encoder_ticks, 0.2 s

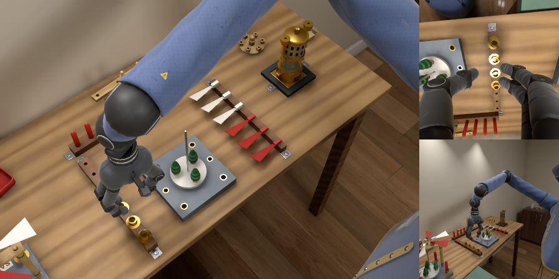R joints 121 0 -107 98 -67 27 119, 647 229 969, 1 2 -100, 32 95 2, 41, tips 0 -32 177, 15 31 178, -15 31 178. Torso joints 553. Base. Camera 192 506 1972, 35 -42 -84, -76 -65 0
3423,2043,835,3167,1281,2356,3397,41,0,-32,177,15,31,178,-15,31,178,553,0,0,2048

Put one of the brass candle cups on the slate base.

3399,2027,801,3100,1297,2354,3333,41,0,-32,177,15,31,178,-15,31,178,554,0,0,2048
